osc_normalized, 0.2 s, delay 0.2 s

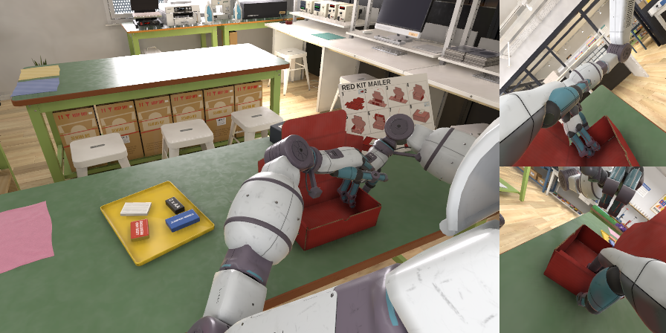R 646 -215 27, 5 9 -100, 7 99 9, 6, tips 21 46 152, 30 73 154, 5 71 154. L 591 -123 153, 11 -49 -86, 15 87 -48, 0, tips 83 -118 99, 32 -68 102, 7 -69 107. Base. Camera 54 486 685, 75 -41 -53, -48 -88 -1

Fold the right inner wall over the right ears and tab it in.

[0.000, 0.000, 0.000, 0.000, 0.000, 0.000, 0.99, 0.000, 0.000, 0.000, 0.000, 0.000, 0.000, 0.000, 0.000, 0.000, -0.012, -0.108, -0.087, 0.000, 0.000, 0.000, 1.00, -0.019, -0.014, -0.007, 0.000, 0.012, -0.027, -0.001, 0.011, -0.040, 0.000, 0.000, 0.000]
